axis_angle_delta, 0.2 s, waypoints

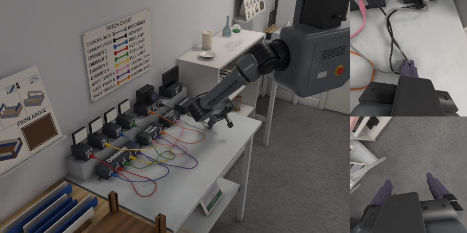R 449 -489 176, 0 0 -100, 0 -100 0, 94. L 470 184 21, 56 7 -83, 11 -99 0, 3. Base. Camera -1008 1194 1126, 76 -40 -51, -47 -88 0

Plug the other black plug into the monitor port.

right position: 0.0 0.0 0.0
left position: -0.6 -0.3 0.0; rotation: 0.00 0.00 -1.00 6.0; gripper: 0.0
base: 0.0 0.0 0.0
